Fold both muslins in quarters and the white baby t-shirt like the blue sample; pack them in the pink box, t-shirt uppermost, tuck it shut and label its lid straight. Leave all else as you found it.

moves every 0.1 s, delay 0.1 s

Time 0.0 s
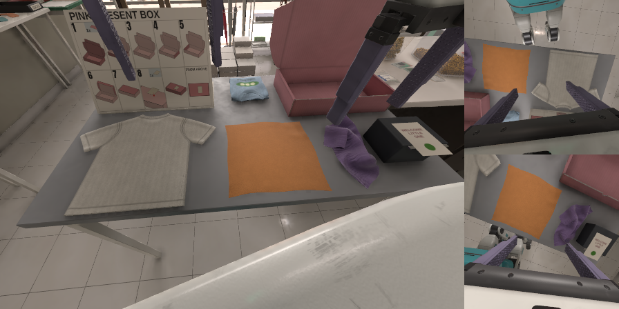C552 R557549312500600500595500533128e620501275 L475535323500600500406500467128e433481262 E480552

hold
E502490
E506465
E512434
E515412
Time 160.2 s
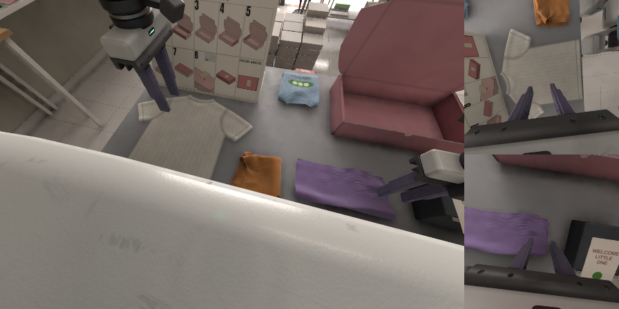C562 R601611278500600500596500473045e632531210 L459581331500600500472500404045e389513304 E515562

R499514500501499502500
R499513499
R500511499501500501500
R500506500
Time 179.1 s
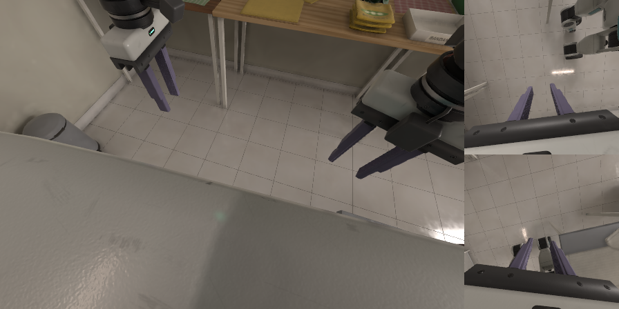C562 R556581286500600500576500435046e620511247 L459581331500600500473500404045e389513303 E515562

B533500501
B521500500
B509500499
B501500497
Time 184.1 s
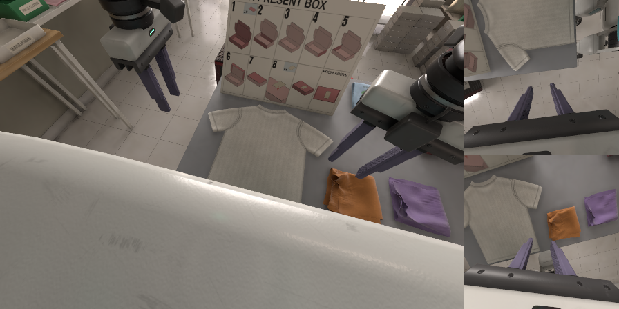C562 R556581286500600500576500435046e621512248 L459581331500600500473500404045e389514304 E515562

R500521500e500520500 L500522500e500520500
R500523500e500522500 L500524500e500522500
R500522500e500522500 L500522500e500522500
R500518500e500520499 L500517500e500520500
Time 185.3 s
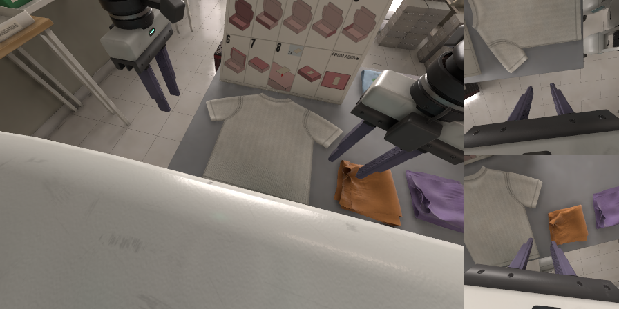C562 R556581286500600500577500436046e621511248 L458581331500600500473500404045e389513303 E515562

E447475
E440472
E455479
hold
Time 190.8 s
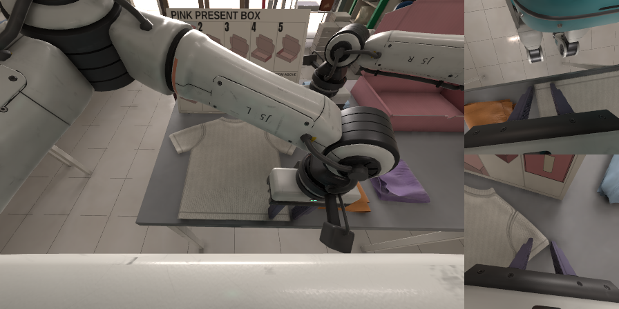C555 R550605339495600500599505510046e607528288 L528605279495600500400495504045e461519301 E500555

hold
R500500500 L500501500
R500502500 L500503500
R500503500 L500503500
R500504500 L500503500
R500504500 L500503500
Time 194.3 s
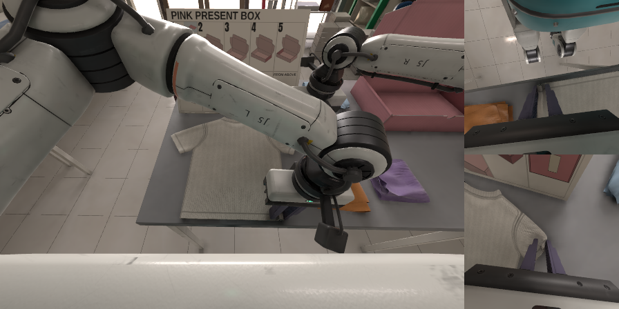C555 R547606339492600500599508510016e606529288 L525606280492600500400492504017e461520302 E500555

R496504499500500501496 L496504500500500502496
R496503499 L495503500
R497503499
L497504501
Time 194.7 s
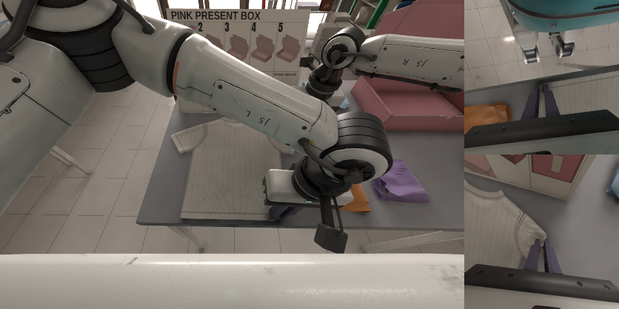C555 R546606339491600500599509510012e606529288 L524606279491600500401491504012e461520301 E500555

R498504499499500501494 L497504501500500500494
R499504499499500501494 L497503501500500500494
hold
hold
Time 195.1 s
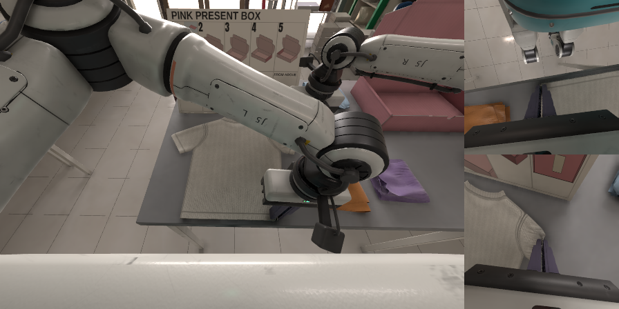C555 R546606339490600499599510510004e606529288 L524606280491600500400491504005e461520302 E500555

hold
hold
hold
hold
hold
L500504500
hold
L500503500
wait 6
L500504500
hold
L500503500
hold
hold
hold
hold
hold
L500504500
hold
L500503500
hold
hold
hold
hold
hold
L500504500
hold
L500503500
hold
hold
hold
hold
hold
L500504500
hold
L500503500
hold
hold
hold
hold
hold
L500504500
hold
L500503500
hold
hold
hold
R501502500500500499500 L500502500
R500499500 L500500500
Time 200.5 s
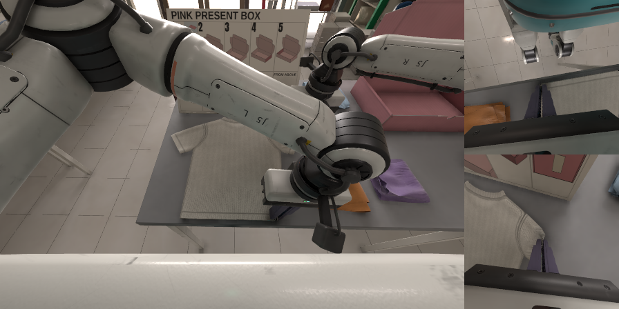C555 R546606339490600499599510510004e606529288 L524606280491600500401491504005e461520302 E500555

R499496500500500499500 L499499500500500499500
R498493500500500498500 L499498500
R496490500500501498500 L499496500500500498500
R495488500500501497500 L499495500500500497500
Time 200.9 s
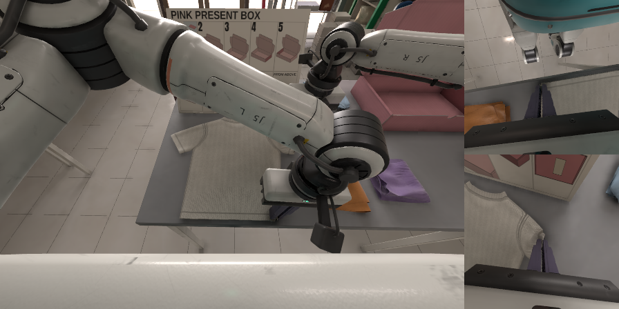C555 R545603339493600499599507509004e605527289 L523605279492600500400492504005e459519302 E500555

R494487500500501497500 L499495500500500497500
R492485500500501497500 L498495500500499497500
R490484500500501496500 L498495500500499496500
R488484500500502495500 L497495500500500495500
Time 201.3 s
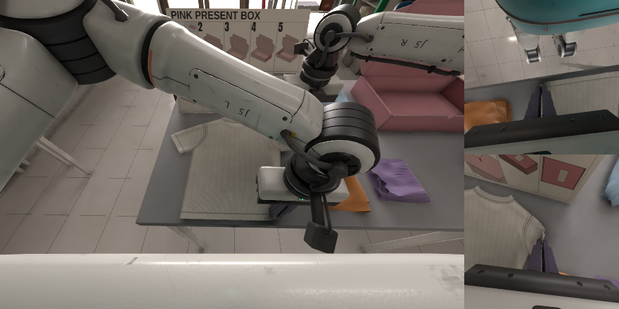C555 R541596339498600500600502508004e600524292 L523603279498600500400498503005e455518303 E500555

R486485500500503495500 L496495501499500494500
R484485501500503496500 L496495501499500492500
R482486501500503496500 L496496500500500491500
R481486500500503496500 L496496500500500491500
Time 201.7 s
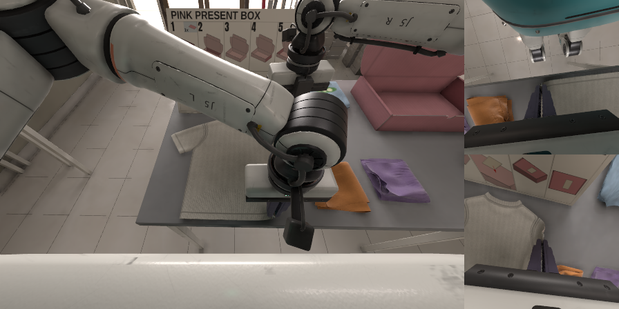C555 R534590339505600499600495503004e592519296 L521600280509600500401509503004e445518304 E500555

R480487500501503496500 L495496500499500491500
R479489501501503496500 L494497500499500491500
R479491501500503496500 L494498500500500491500
R479494501500503496500 L495498500500500491500
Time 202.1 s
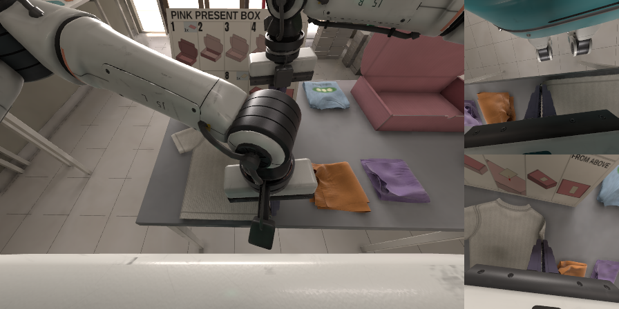C555 R525585340511599500599489499004e581516299 L519599280523597499403524503004e433520305 E500555

R479497500500503496500 L495499500500500491500
R479500500500503496500e472495505 L495500501500500490500
R480504500501502495500 L494501500499500490500
R479508501501502495500 L494502500499500490500
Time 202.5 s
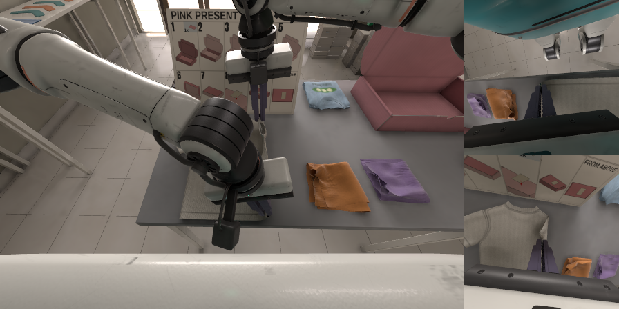C555 R516585340518598499598482495004e568514302 L516599280538593498407538503004e421524304 E500555

R480511501501503496500 L494502500500500490500
R480512500501503496500 L494502501500500490500
R480512500501503496500 L495502500500500490500
R480513500500503496500 L495502500500500490500
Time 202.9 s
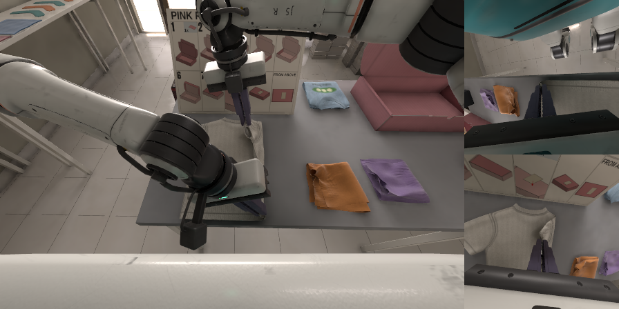C555 R507590340525597499596475490004e555517304 L514600280552586498414552503004e407531301 E500555

R482514500501503496500 L495502501500500490500
R484514500501502496500 L495503501500500491500
R486514501501502496500 L496503500500500492500
R488514501501502497500 L497503500499500493500
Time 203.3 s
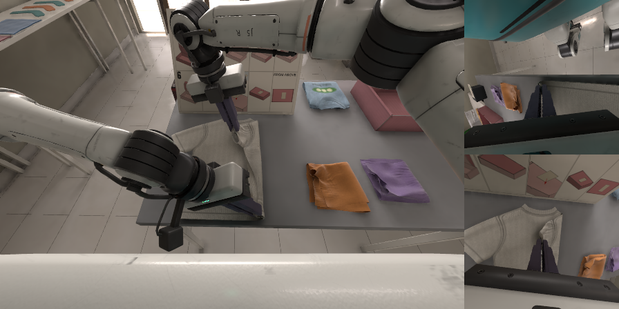C555 R500596340531595499594469486004e543522303 L512601280563577498423563503004e396538295 E500555

R490512500501502498500 L498502500499500494500
R492510500501501498500 L498502500500500495500
R494508501 L498502500500500497500
R496507501500501499500 L499502500500500497500
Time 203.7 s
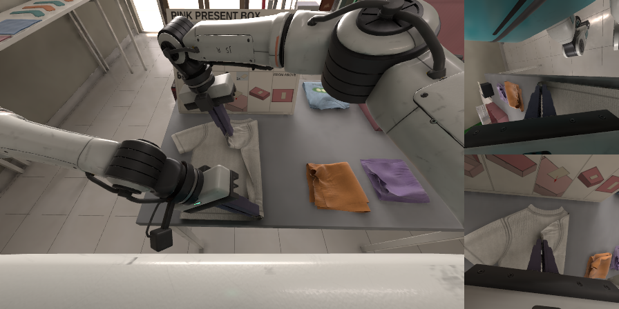C555 R496600340534594499593466484004e536526302 L511602280569572497428569502004e391541291 E500555

R498505500
R498503500 L499501500500500499500
hold
L500500500
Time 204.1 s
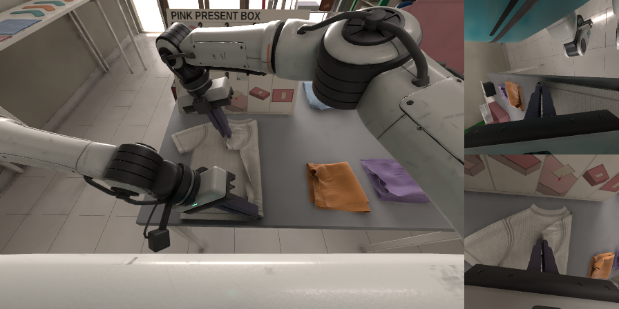C555 R495602340534594498592466483004e535527302 L511602280570571497429571502004e389542290 E500555

hold
hold
R500500500500500499514 L500500500500500500513
hold
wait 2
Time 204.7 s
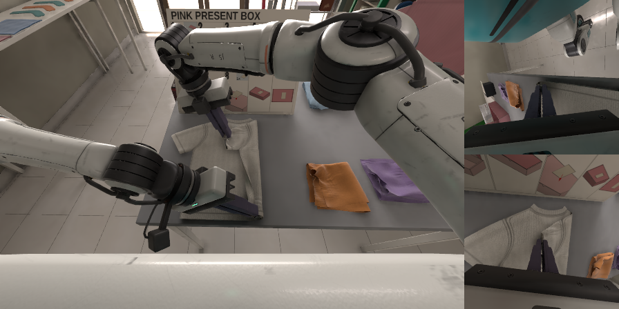C555 R495602340535594498592465483014e534527302 L511602280570571497429571502004e390542290 E500555

hold
hold
R500500500500500501506 L500500500500500500506
R499500500 L499500500500500501500
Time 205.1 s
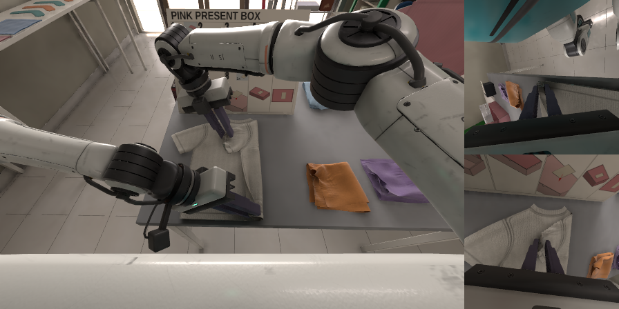C555 R495602340535594498592465483024e534527302 L511602280571571497429571502023e389542290 E500555

R498499501500501502500 L498499500500500503500
R497499501501501503500 L498499500500500505500e508489507
R496499501501500504500 L497499500501500507500e511486509
R495499500500500505500 L496499501501500509500
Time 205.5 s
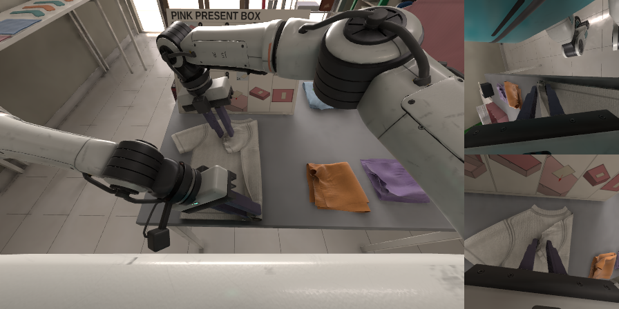C555 R494602341531595499593469482024e536526302 L510601280566575497425566503023e392538293 E500555

R495499500500500506500 L496499500500500510500
R495501501500500506500 L497500500500500512500
R495501501500500506500 L497501500500501513500
R494502500500500506500 L496501500500500512500
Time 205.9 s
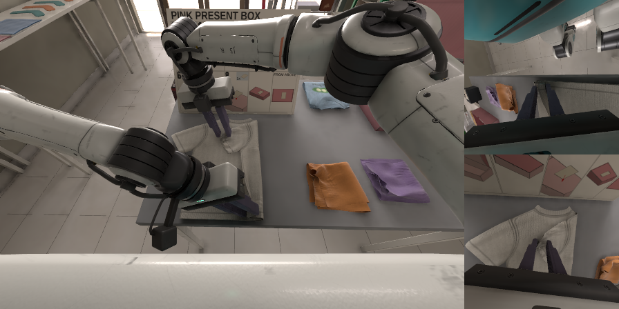C555 R492602341523597499596477482024e540526303 L508601280553585498415553503023e401531298 E500555

R494502500500500506500 L496501500500500512500
R494501500500500506500 L495501500501500512500
R495501501500500505500 L495501500501500513500
R494502501500500505500 L495502500500500513500
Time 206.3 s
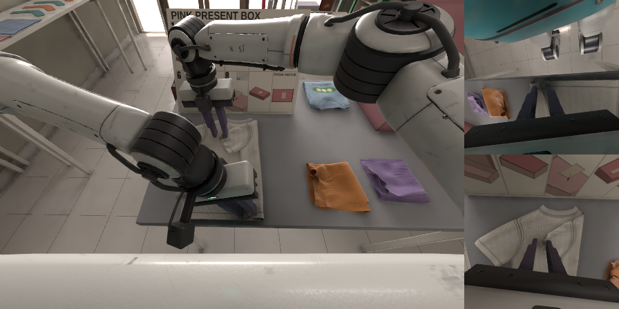C555 R489602341514599499597486482024e544526304 L506602280536593499407536504023e412524302 E500555

R494502500500500505500 L494502500500500512500e524486505
R494501501500500505500 L494501500500500512500e525484503
R493501501500500504500 L493501500500500512500e522488503
R492501501500500504500 L492502500500500510500
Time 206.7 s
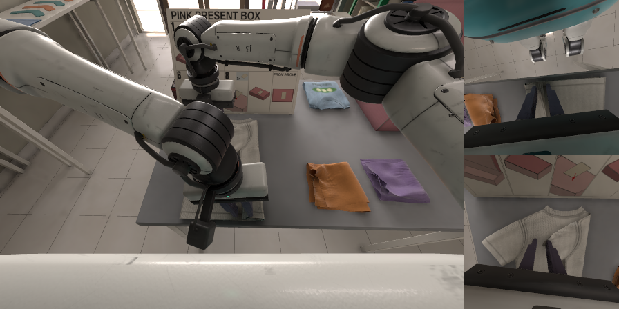C555 R486603342507600500598493482024e546527304 L504602280518598499402518504023e423518304 E500555

R491501501501500503500 L491501501501500508500
R492501501501500503500 L491501501501500508500
R492500500500500503500 L491501500500500507500
R494500501 L493501500500500505500
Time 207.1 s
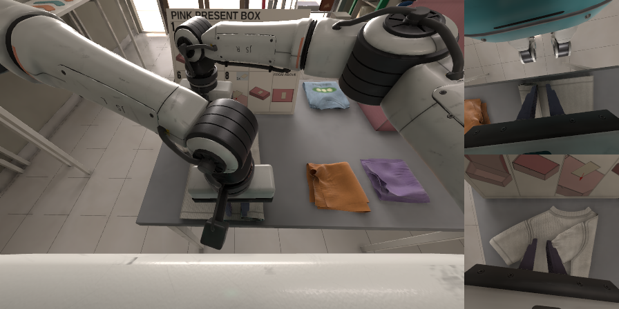C555 R483603342502600500598498482024e546528305 L500603280505600500400505504023e428516304 E500555

R495500501500500501500 L495500500500500503500
R497500500 L496500500500500502500
hold
R499500500
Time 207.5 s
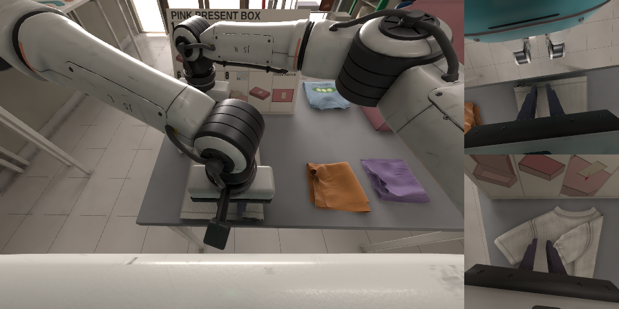C555 R481603342501600500598499482024e545528304 L497603281500600500400500504023e429516304 E500555

hold
hold
hold
R500498500500500501522 L498498500500500500522
R501495500 L496495500
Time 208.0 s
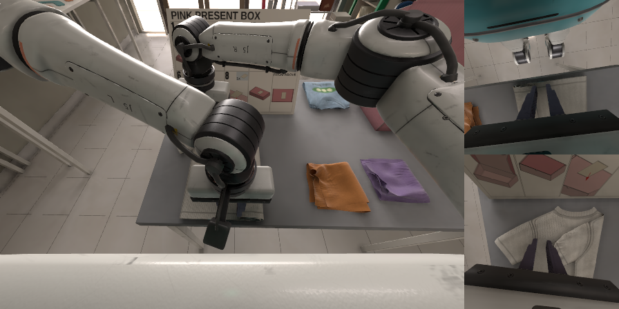C555 R481603342501600500598499482024e545528304 L497603281500600500400500504023e428516304 E500555

R501490500 L494491500
R502486499 L491487500
R504483497 L485485501
R507482496 L480484501
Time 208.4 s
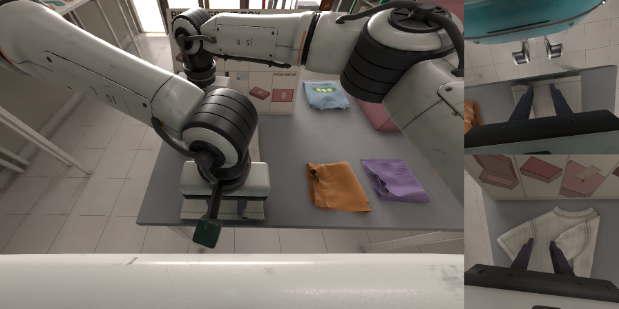C555 R482598342500600500598500482046e547525304 L494598281500600500400500504045e422513302 E500555

R514483494500499501500 L473484502
R522484490499498501500 L466485504
R532485486499498500500 L459486506e454496479
R538487483500498499500e542486496 L455487507e451498473
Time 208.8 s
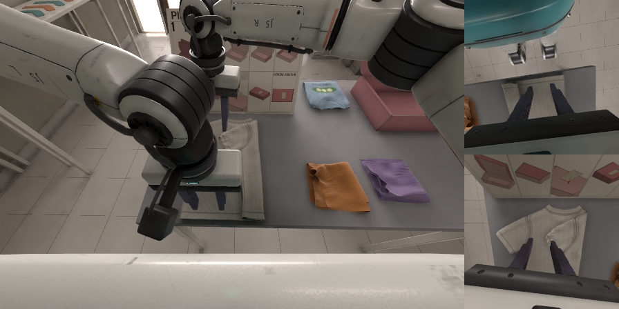C555 R489591338499600500599501484046e560520304 L481592282501600500400501504045e405511295 E500555

R537490480500498499500e542488494 L456491509e453504471
R533494477499497500500e537492493 L458494511
R524497473499497500500 L461497516500501501500
R516500468499497499500 L465499523500502501500
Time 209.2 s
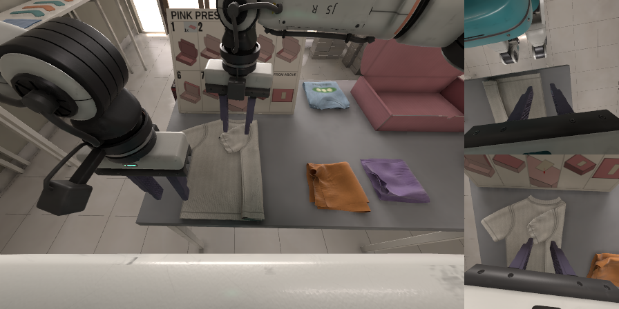C555 R504587329499600501599501488046e577516301 L462588287501600500400501504045e384514282 E500555

R510500461499497499500 L467500532500503501500
R508500456499497500500 L469501539500503501500
R507500454499497500500 L473501543500502501500
R505500456499497499500 L479500545500502501500
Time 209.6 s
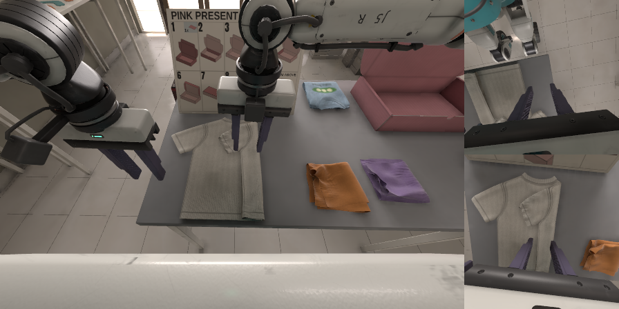C555 R509587311499600501600501492046e584514298 L448588302501600499400501508045e377520276 E500555

R502501462499497499500e502493497 L487500542501503501500e506499507
R498502468499498500500 L494501537501503501500
R490503473 L500502533501502501500
R481506477 L502506531501502501500
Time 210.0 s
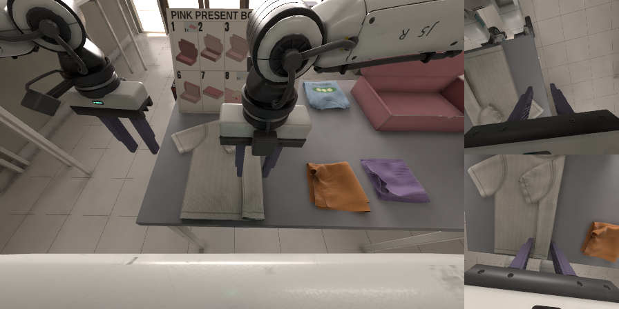C555 R509587295499600501600501496046e583512298 L443588319500600499401500512045e380520280 E500555

R472509479 L504509529501502500500
R464511481 L505511527501502500500
R458513484 L507512525501502500500
R457514486e452503505 L509513522
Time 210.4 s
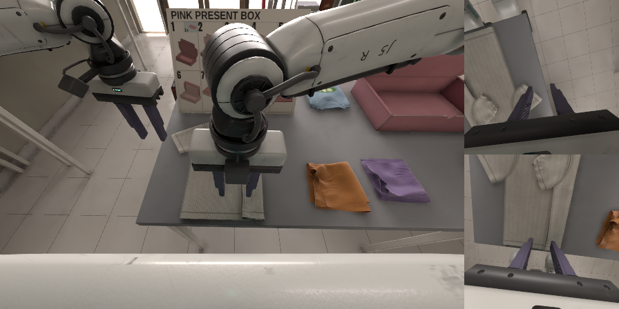C555 R495591286500600500600500496046e565513302 L445592332500600499401500515045e387522287 E500555

R459513490 L511512519501501500500
R462512494 L511510515501502500500
R468510496 L510509511
R475507497 L508507509
